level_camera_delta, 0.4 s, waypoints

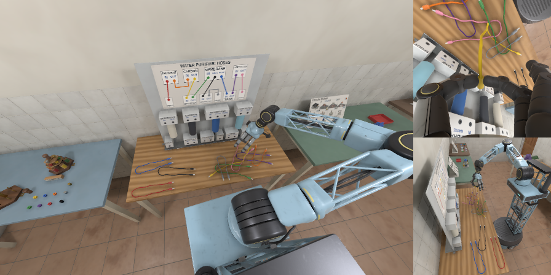R 275 756 624, -26 95 16, -55 -1 -84, 6, tips 0 -18 157, 30 94 176, 0 11 161, -30 94 177. Base. Head -16 50. Camera 1892, 0 77 64, 100 0 0

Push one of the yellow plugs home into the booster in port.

R566455520496513495494t500509495i500497502m500486492r500496501 B500500500
